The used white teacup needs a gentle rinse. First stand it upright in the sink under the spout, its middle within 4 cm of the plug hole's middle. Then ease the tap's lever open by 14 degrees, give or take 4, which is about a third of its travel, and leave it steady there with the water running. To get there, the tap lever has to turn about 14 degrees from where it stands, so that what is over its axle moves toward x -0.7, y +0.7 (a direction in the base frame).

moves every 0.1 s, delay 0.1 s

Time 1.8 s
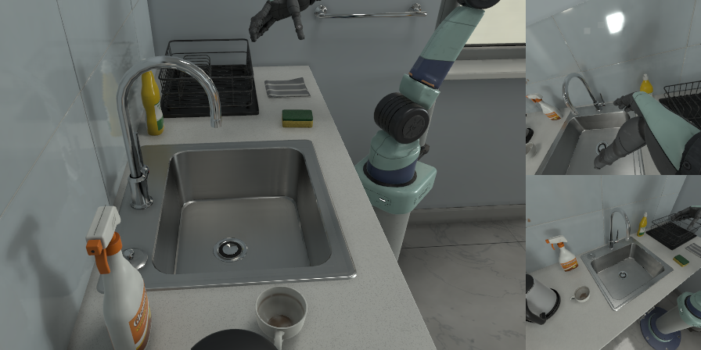C535 R509583518486562423401498517096t515488623i521606624m504606625r487607622l472604602e639562546

hold
Rt500499499i500502499
Rt500492497i500509496m500505498r500503499
Rt498485492i500516491m500513492r500510495l499505497
Rt499480487i500522485m500519487r500513491l499511492
Rt500483486i500515488m500518486r500520485l498518484
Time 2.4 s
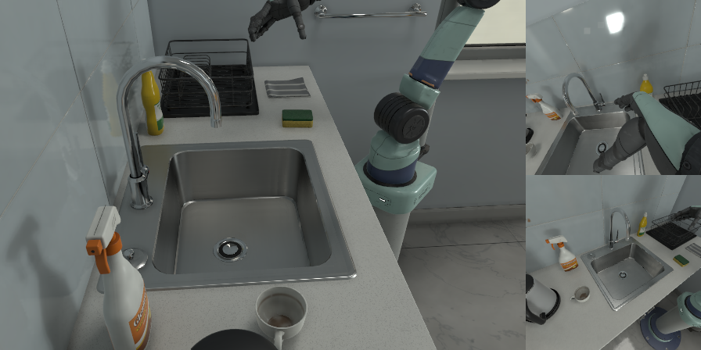C535 R509583518486562423401498517096t515481620i521611622m504611623r487610620l472605602e639562546

Rt500491491i500511489l499513487
Rt501496495m500506495r500510492
Rl499504495
Rt501500500i500499501m500499501r500499501l500502498
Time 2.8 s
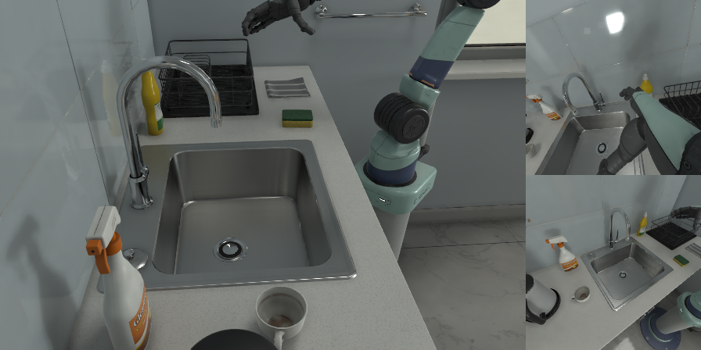C535 R509583518486562423401498517096t514465607i521629608m504629609r487630606l471620589e639562546

R500503494500499499500t500508507i500488509m500489509r500489509l501495505
R501507486500498499500t500509509i500497502m500499501r500494505l501498502
R502514471500496497500t500513508i500492504m500496501r500495504l501497503
R503520457500494496500t500502501i500496503m500495503r500496502l501498502
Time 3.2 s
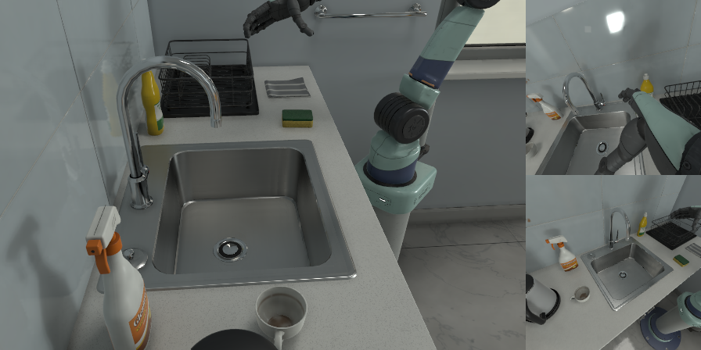C535 R509584517487562423401499516096t515470612i521623613m504624614r487623611l471618591e639562546

R504527444501492494500t500499499i500497503m500496504r500496503
R504531436501490493500i500499502m500497503l500498502
R504533431501490493500t500499500i500499501m500498502
R505534428501490493500t500502501
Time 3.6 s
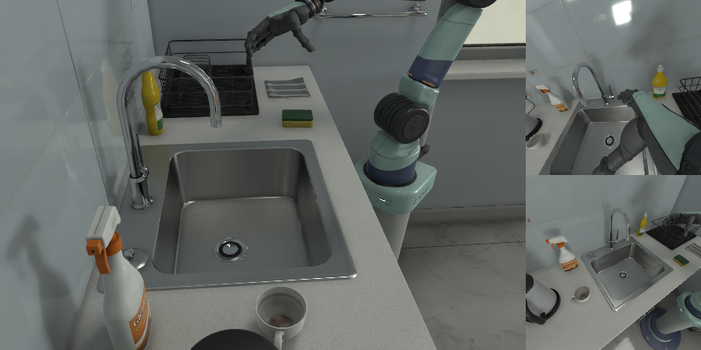C535 R510591503495563422401504509096t515473614i521620615m504621616r487620614l472616593e636561546

R505534427501490493500t500511506i500493504m500495502
R505534427501490493500t500502501i500499501m500499501
R504534427501491494500t500508504i500496502m500497501
R504534426501492494500t500496498i500503499m500502500
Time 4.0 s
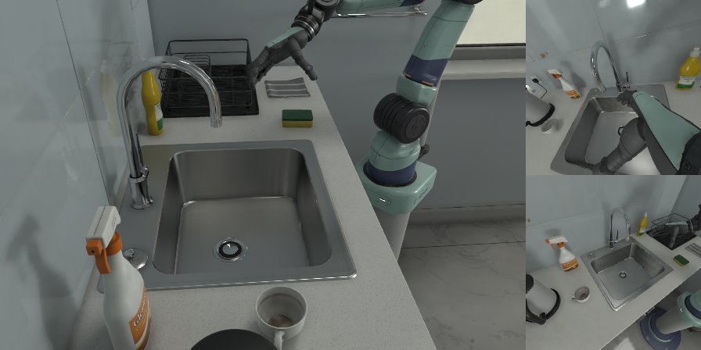C535 R512601481508563423401511499096t515479618i521616618m504617618r487619614l472616593e628558545

R504533426501493495500i500502499
R503532425502494496500
R503532425502495497500
R502531425502496498500
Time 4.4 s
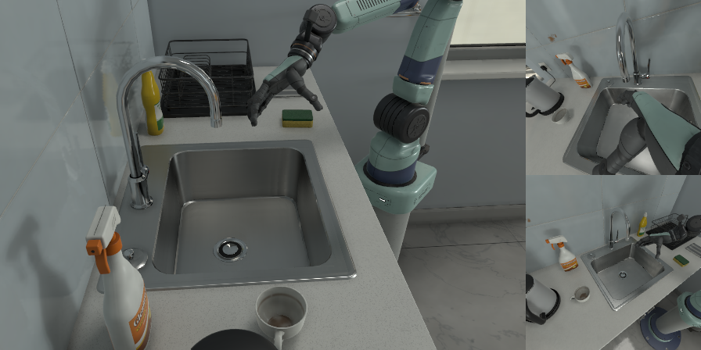C535 R513611459518564425402517491096t515476616i521618617m504619618r487619614l472616593e616555541

R502530425502497499500
R502530425503498500500
R501528424503499501500
R500528423504501502500
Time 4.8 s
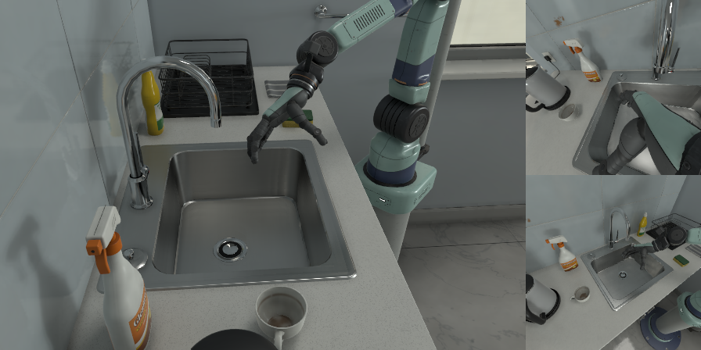C535 R513620437522565428403519488096t515475616i521618617m504619618r487619614l472616593e603553533

R499526423504503504500
R498525422504505506500
R497522423505508508500
R496520425505510510500e498517428
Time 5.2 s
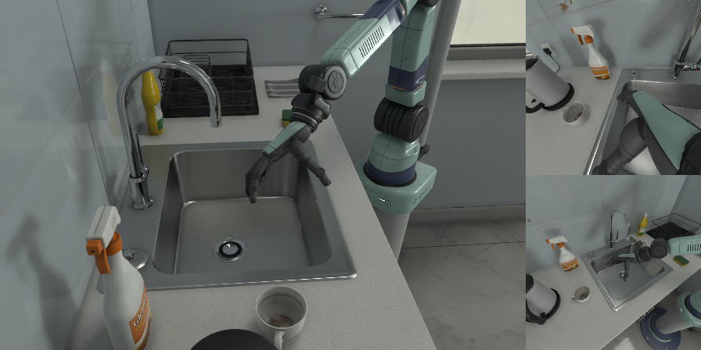C535 R512628414519569431402517490096t515475616i521618617m504619618r487619614l472616593e590555520

R496516432506512511500e511520426
R495512441505512512500
R496508453504510510500
R497505466503508508500
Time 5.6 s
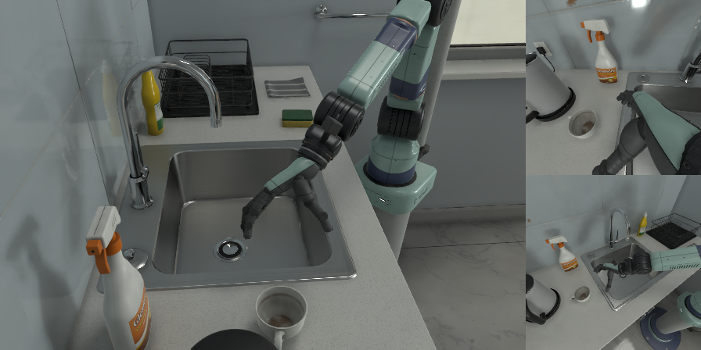C535 R510634393505575434400508501096t515475616i521618617m504619618r487619614l472616593e590560499

R498503479
R499501489501503503500
hold
R500500498500501501500
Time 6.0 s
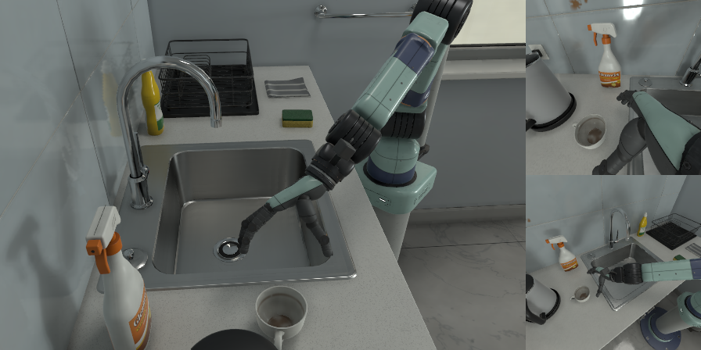C535 R509636384496577436400501508096t515475616i521618617m504619618r487619614l472616593e595564488

hold
hold
R500502499i500498501m500498501r500499501l500498501
R499508494t500505503i500497502m500497502r500495503l500495504
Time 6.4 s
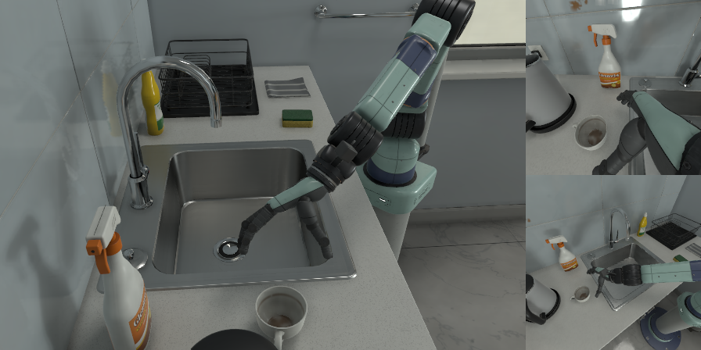C535 R509636384495577436400500509096t515475616i521618617m504619618r487619614l472616593e595565487

R498516486t500510504i500495502m500496501r500495503
R497526476t500501501i500496503m500496503
R497534469t500506502i500497501m500498500
R497537467t501518504i500490503m500494501
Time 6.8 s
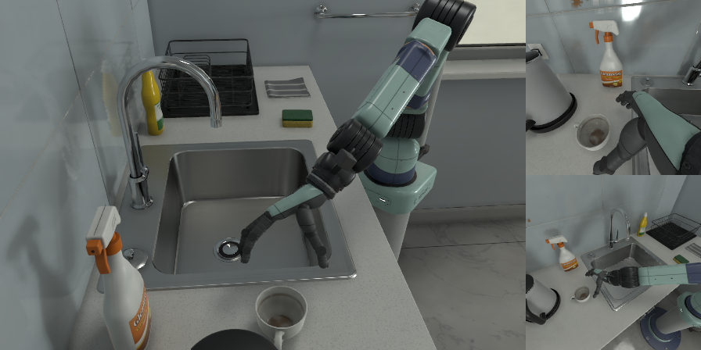C535 R509639381495577436400500509096t515482619i521614619m504615620r487614617l472611597e595567483

R497535469t500501500i501500500m500499500
R498528476t500506502i500495502m500497502
R499521483t500488497i500505499m500502501
R499513490t500502501i499500500m500500501
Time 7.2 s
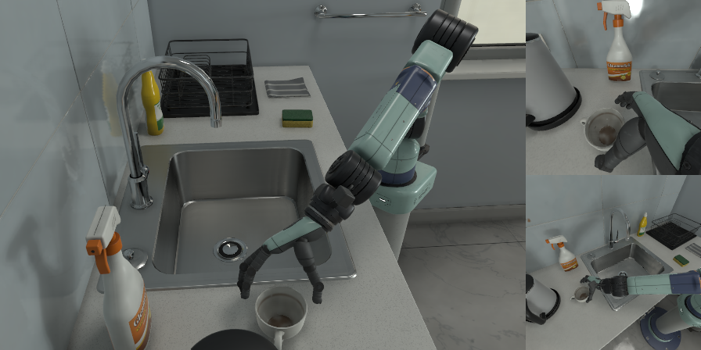C535 R508650371495577436400500508096t515488621i521610621m504612621r487614617l472611597e593574473

Rt500493498i500504499m500502500
hold
Rt500494498
hold
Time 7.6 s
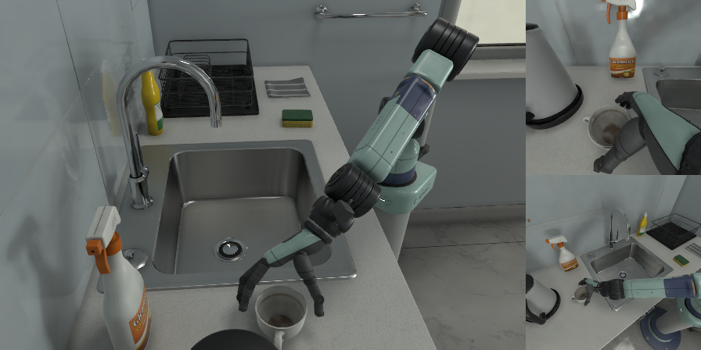C535 R507653369495577436400500509096t515483620i521612620m504613622r487614617l472611597e593577470

hold
Rt500512505i500489505m500488503r500489504l501490507
Ri500488505
Rt500511504i500488504m500489503r500490504l500491506
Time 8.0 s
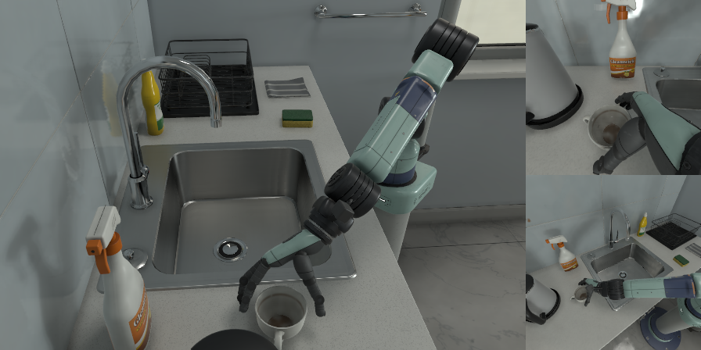C535 R507653369495577436400500509096t515485622i521608623m504607623r488609619l472607601e593577470

Rt500507501i500492501m500490501r500490501l500492504
Rt500506500i500487500m500487500r500487500l500491504
Rt500502500i500488500m500488500r500488500l500491504
Rt500501500i500501500m500494500r500489500l500493503
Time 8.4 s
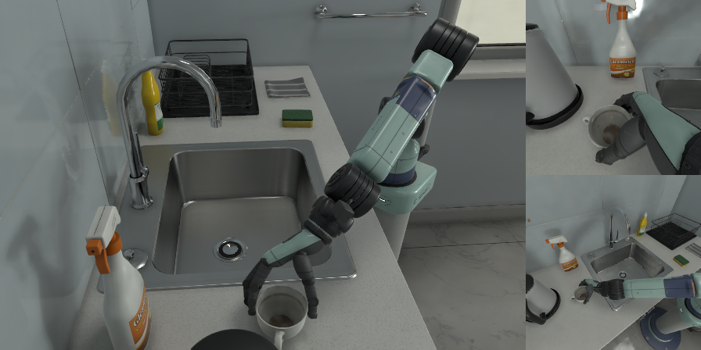C535 R507653369495577436400500509081t515496624i521593625m504592625r488594621l472595607e593577470

Rt500502500m500495500r500494500l500494502
Rt500509501i500496500m500499500r500495500l501495501
Rt500517502i500488500m500497500
Rt500524501i500484500m500494499
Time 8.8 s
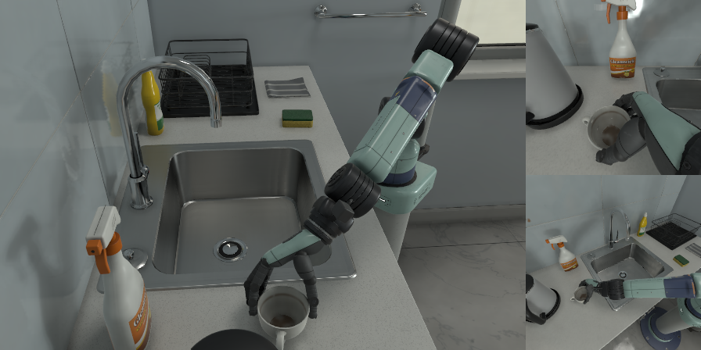C535 R507653369495577436400500509079t515497624i521592625m504590625r488585621l473587610e593577470

Rt501524501m500492499
Ri500485500m500491499
Rr500499500
Rl500499500
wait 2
R500492500
R500484501
R499473503
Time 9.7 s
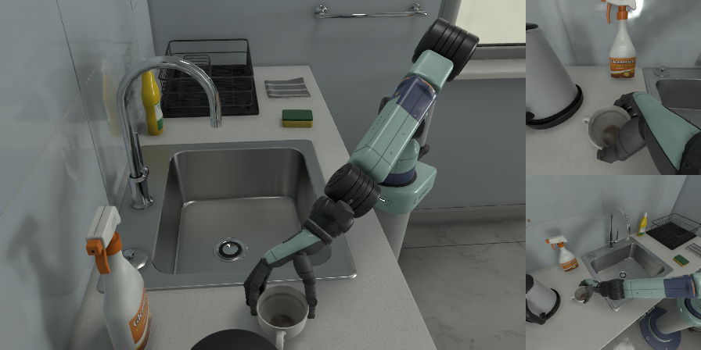C535 R507653369495577436400500509076t515499624i521592625m504590625r488585622l473585609e593577470

R498467506
R497466510
R496469512
R496476512
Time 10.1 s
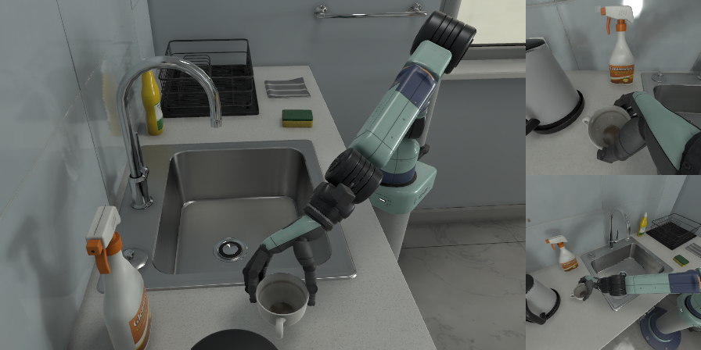C535 R507645370494577436400500509076t515499624i521592625m504590625r488585622l473585609e593574474

R497483510
hold
R499495503
hold
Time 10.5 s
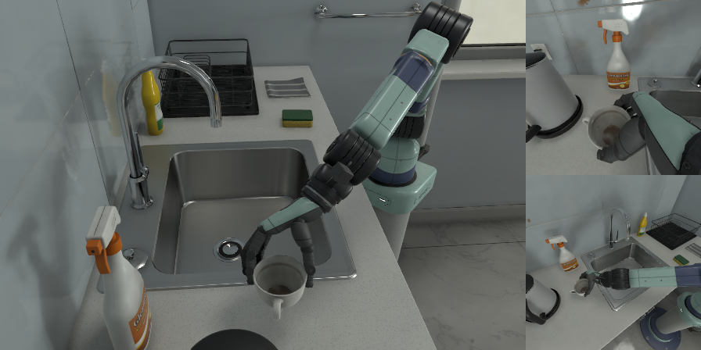C535 R506638373494577436400500509076t515499624i521592625m504590625r488585622l473585609e592570478

hold
hold
R497500509
R493500520
R487500536500499500500
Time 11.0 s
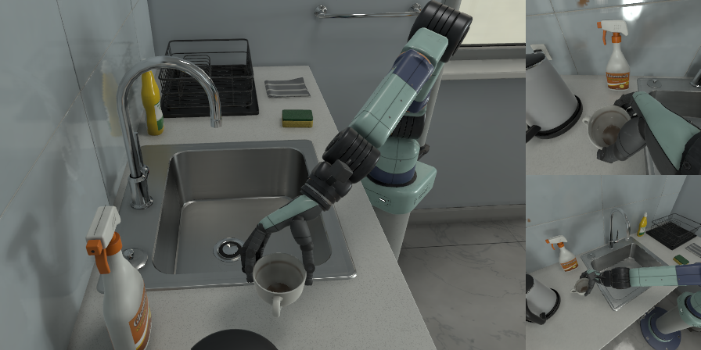C535 R506638374495577436400500509076t515499624i521592625m504590625r488584622l473585609e592570479

R483499548
R480499560500498500500t503522500i499485500
R477499567500498500500
R475500571500498500500
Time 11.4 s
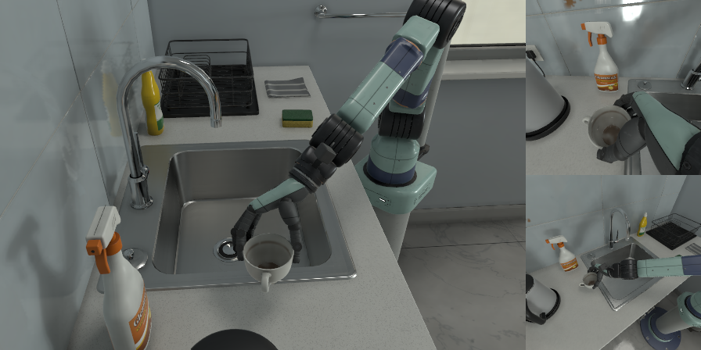C535 R501638388495577436400500507076t516500624i521592625m504590625r488584622l473585609e591566486

R475501573500498500500
R475504573500498500500t500522501
R476508573500498500500
R477514568500498500500
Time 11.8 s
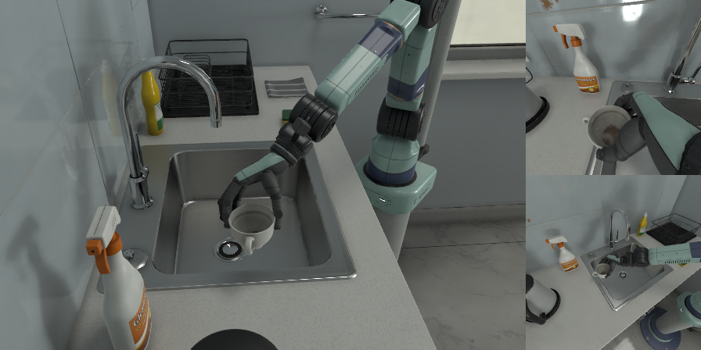C535 R493639410497576436400500505076t516499624i521592625m504590625r488584622l473585609e586560501

R479519563
R480526559
R480534557500499500500
R481543554
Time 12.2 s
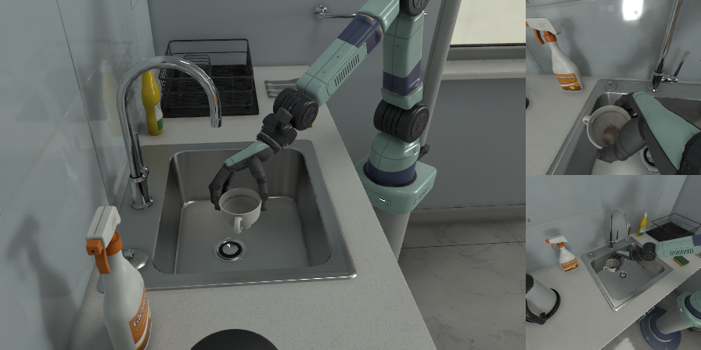C535 R487645429498577436400500504076t515499624i521592625m504590625r488584622l473585609e580557514

R482551551500499500500
R484557546500499500500
R486562542
R487565539
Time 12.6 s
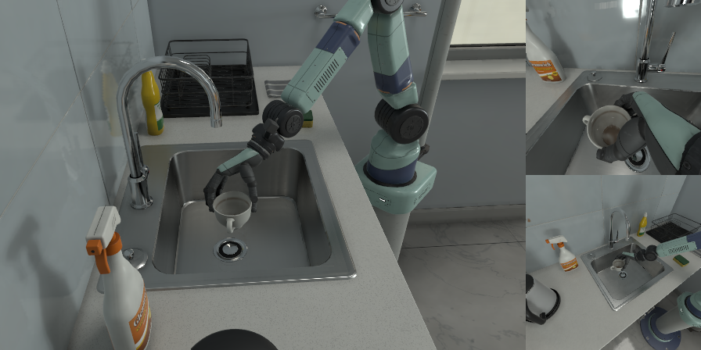C535 R482660444498577436400500502076t515499624i521592625m504590625r488584622l473585609e569560524

R488566537
R489564533t499522500m501491499
R491560527
R493552520500499500500r500497500
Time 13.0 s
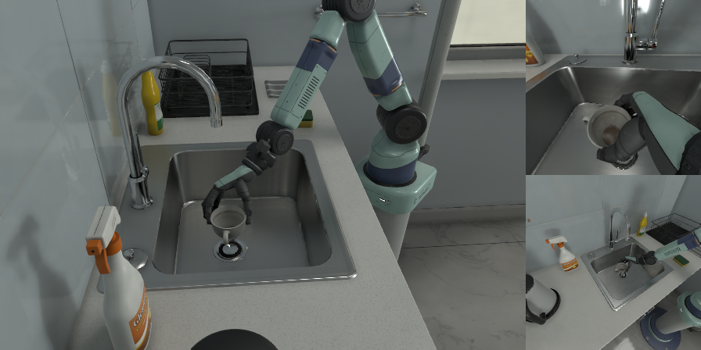C535 R478680455499577436400500502076t515499624i521592625m504590625r488584622l473585609e553567530

R496544513
R498534507
R500525503
R500517501
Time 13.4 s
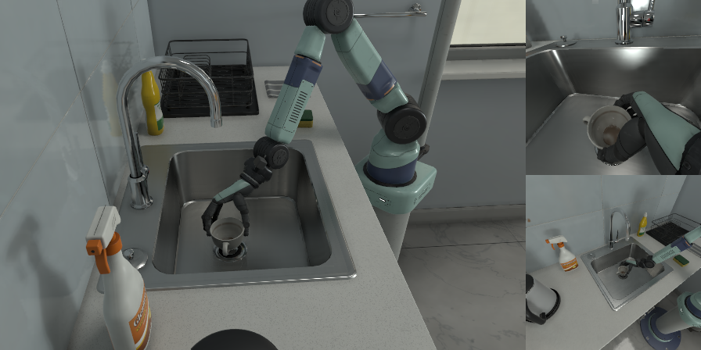C535 R477693459499577436400500501076t514499624i521591625m504590625r487584622l473585609e541575531

Rt502522501r500498500
hold
hold
hold
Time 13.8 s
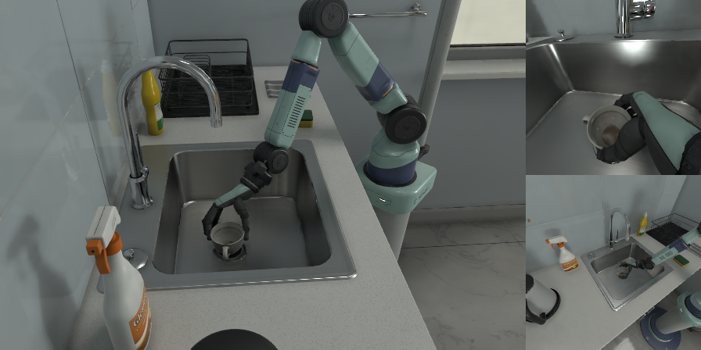C535 R477696459499577436400500501076t515499624i521591625m504590625r487583622l473585609e539577531

Rt500517501i500489501m500494500r500499500
Rt500506501i500496501m500498500r500499500
Rt500499500i500501500m500501500r500501500l500501500
Rt500497500i500503500m500503500r500504500l500503500
Rt500496500i500505500m500505500r500506500
Rt500486497i500513499m500519499r500525499l500518492
Rt500481493i500517496m500520497r500524498l499521489
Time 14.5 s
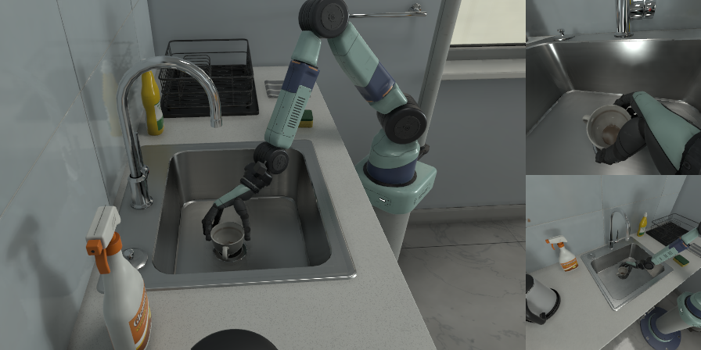C535 R477696459499577436400500501086t515494624i521597625m504594625r487588622l473589609e538577531

Rt500487495r500520496
Rt500497498i500505497m500505498
Ri500505497l499506496
Ri500505497l499504497
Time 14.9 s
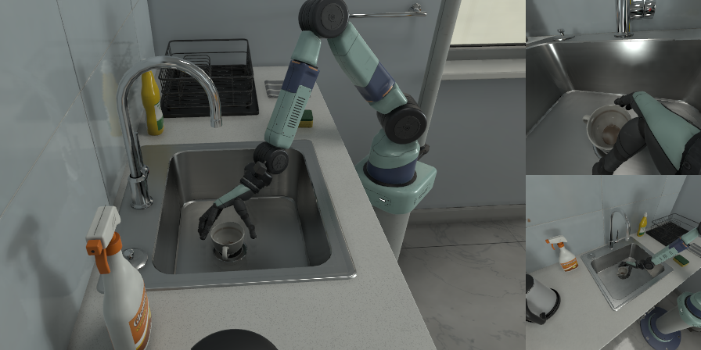C535 R477696459499577436400500501096t515480619i521608623m504612622r487612619l472606601e538577531

Rl499504497
Rl500502499
Rl500502499
hold
hold
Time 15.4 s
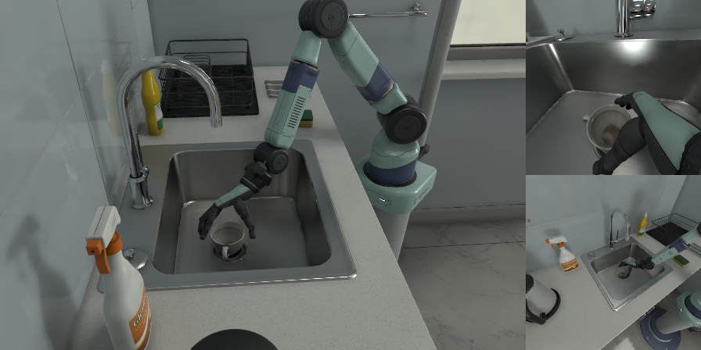C535 R477696459499577436400500501096t515482620i521609623m504612622r487613618l472610599e538577531

R500492504t500511505i500485503m500488503r500488503l500487508
R500483509
R499468517t500511504m500489502l500489506
R498457523500501500500t500510501i500489499m500488500r500488501l501490504
R494446527499502500500i500490499m500488500r500487500l500489503
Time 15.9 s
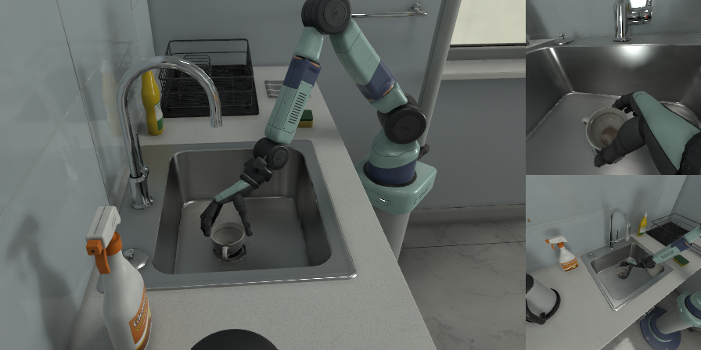C535 R477692461499577436400500501091t515492624i521595626m504601625r487602621l472596606e541575533

R489439528499503500500t500506500i500489500m500488501r500487500l500488502
R482435526499504500500t500511499i500487500m500488500r500488500l500491500
R476433524498505500500t500512500i500487500m500488500r500487500
R471434522498506500500t500511500i500490500m500488500r500488500l500493499
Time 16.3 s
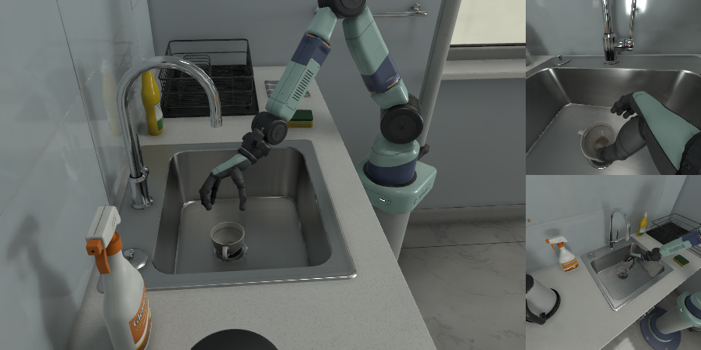C535 R475675469497576435400500504067t515501625i521581625m504586626r487586621l473581610e553568545

R468434521497506500500t500512500m500489500r500490500l500497500
R466435519497506501500t500511500m500495500r500495500l500497500
R464435518497506501500t500506500m500499500r500497500l500498500
R460437516497507501500t500503500i500497500m500498500
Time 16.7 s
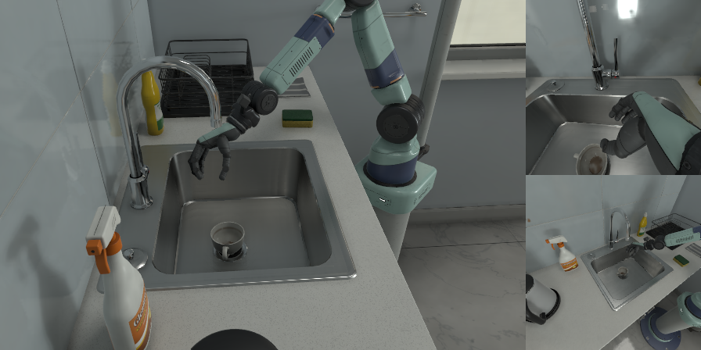C535 R465656476493575434401500510040t515517624i521571625m504572625r487573621l473576610e561566555

R456440514497507500500t500503500i500499500m500498500
R451445510497507500500t500506499i500497499
R446450506498506500500t501515497i500494498m500496499
R441457502498506500500t500501500i500502500m499500500
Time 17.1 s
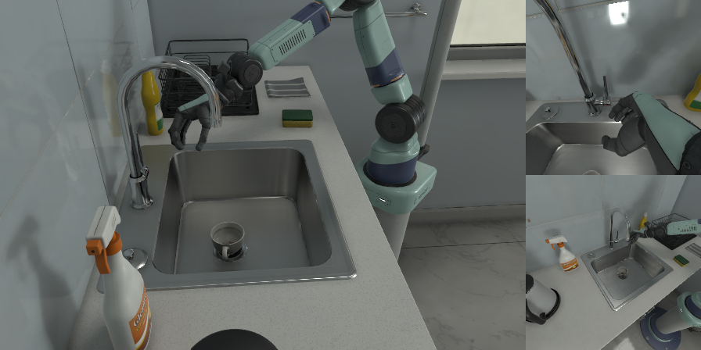C535 R453637480488573432401500517034t515521624i521569625m504571625r487572621l473574609e562566559

R440465497498505501500t499497501m500501500e464517489
R446480490498505501500e463518485
R457495483
R471508478
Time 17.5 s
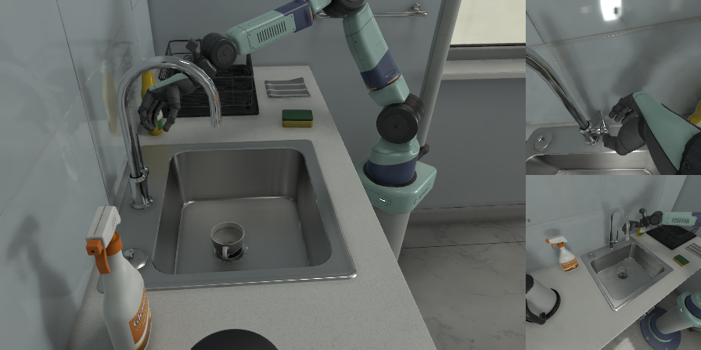C535 R435625480484571432403500522033t515523624i521571625m504571625r487572621l473574609e553571556

R482516477
R491517481
R495514485
R498509491
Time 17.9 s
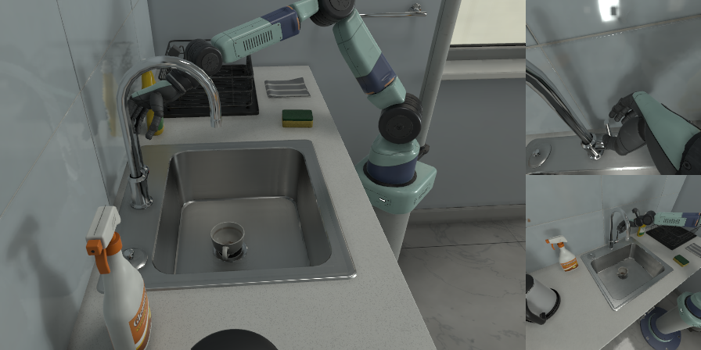C535 R427628474483571431403500524034t515523624i521571625m504571625r487572621l473574609e545574551

hold
hold
hold
hold
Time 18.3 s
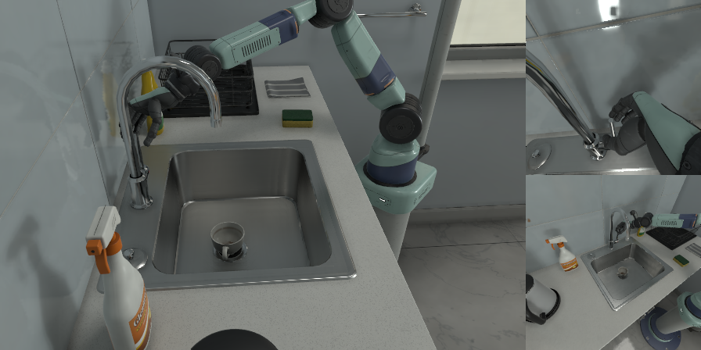C535 R427631472483571431403500524034t515523624i521571625m504571625r487572621l473574609e544574549

Rt500506500i500496500m500495500r500495500l500496500
hold
Ri500496500m500495500r500495500l500496500
Rt500505500i500496500m500495500r500495500l500495500
Rt500504500i500496500m500495500r500495500l500495500
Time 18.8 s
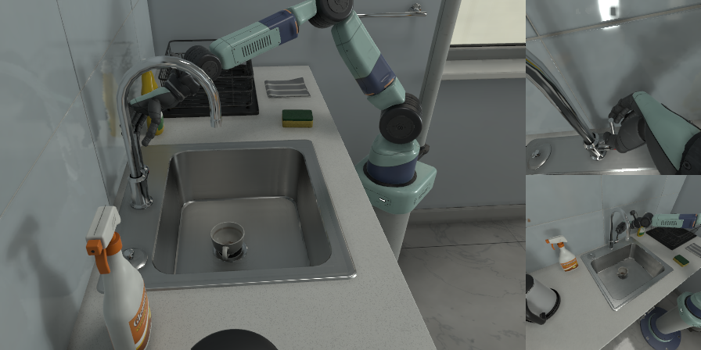C535 R427631472483571431403500524024t515528624i521567625m504566625r487567621l473570609e544574549

Rt500504500i500496500m500495500r500495500l500495500
Rt500505500i500496500m500495500r500495500l500494500
Ri500496500m500495500r500495500l500494500
Rt500505500i500496500m500495500r500495500l500494500
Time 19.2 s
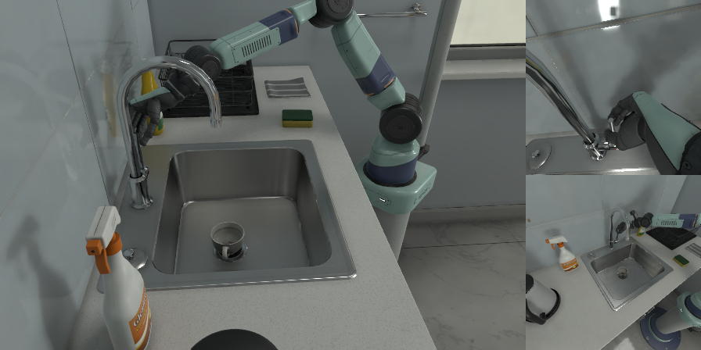C535 R427631472483571431403500524014t515533625i521563625m504560625r487561621l473564610e544574549

Rt500505500i500495500m500500499r500495500l500494500
Rt500505500i500495500m500501499r500495500l500494500
Rt500500499i500495500r500495500l500495500
Rt500505498i500498499m500497499r500498500l500499500
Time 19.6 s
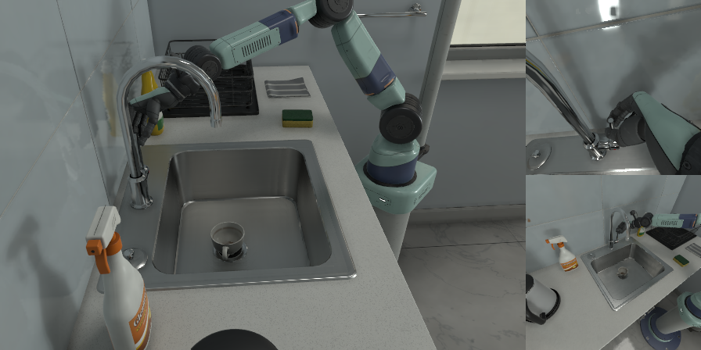C535 R427631472483571431403500524007t515537625i521558626m504560625r487555622l472556610e544574549

Rt501513495i500495497m500495498
Rt501517494i500494497m500494498
Rt501515495i500493498
Ri499493498
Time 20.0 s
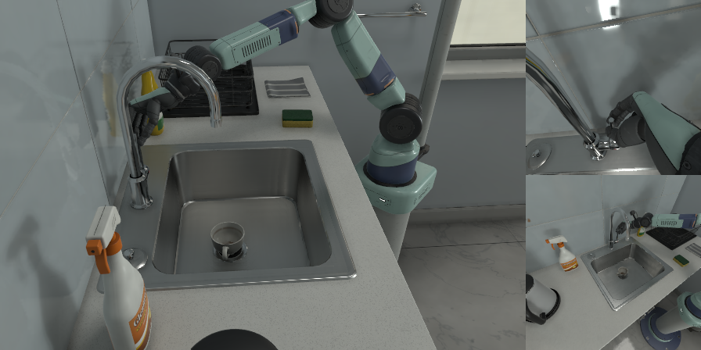C535 R427631471483571431403500524004t515539624i521556625m504559625r487553622l472555610e544574549

Rt501516494i499492497m500494498
Rt502518493m500493498
Rt502520492i499491496
Rm501493497
hold
R499500501
hold
R500500501
R502500501500500502500
R504500501499500505500
R506500502499500508500
